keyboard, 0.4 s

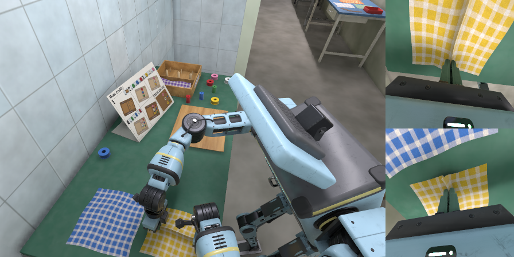R -110 878 376, 1 100 -1, 32 1 95, 2. L 61 878 320, -1 100 -1, 30 1 95, 2. Base. Camera 912, 2 68 73, 100 -3 0

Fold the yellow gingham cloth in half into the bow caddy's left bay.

R> r39 x2 L> r39 x2
